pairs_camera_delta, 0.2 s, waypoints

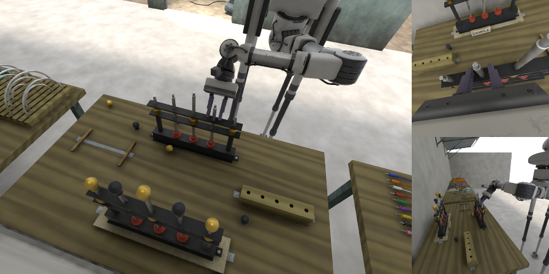R 30 -77 718, -24 96 12, -96 -26 14, 33. Base. Camera 1556, 5 -62 -78

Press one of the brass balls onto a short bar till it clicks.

position x=+2 y=-8 z=+4 | base forward=+0 left=+0 turn_left=+0.0
